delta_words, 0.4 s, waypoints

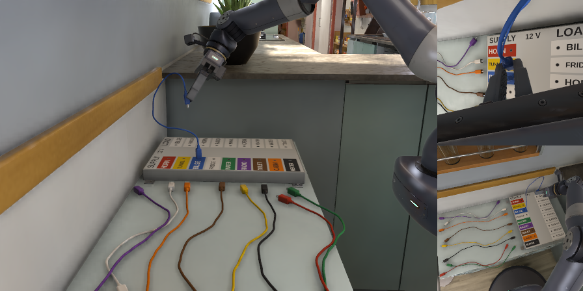R -74 202 1128, -49 79 -37, -22 30 93, 13. Base. Camera 383, 0 29 96, 100 0 0

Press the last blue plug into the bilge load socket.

R right 4 down 50 away 76 tipaway 14 ccw 11 tipleft 10 close 13 B500500500
